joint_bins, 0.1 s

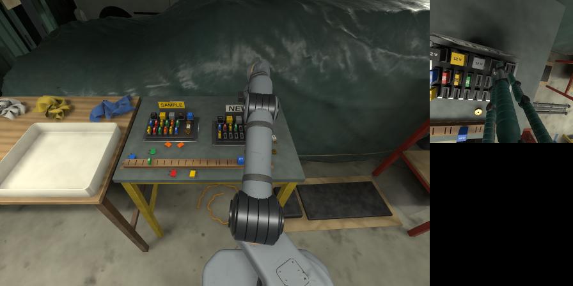R joints -30 38 67 37 -21 68 -84, 793 -14 87, 30 -8 -95, 81 -50 30, 33. Torso joints 793. Base. Head 0 49. Camera 18 168 764, 66 0 -75, 0 -100 0

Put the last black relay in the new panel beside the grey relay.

128 128 129 128 128 127 129 48 128 128 128 128 128 128
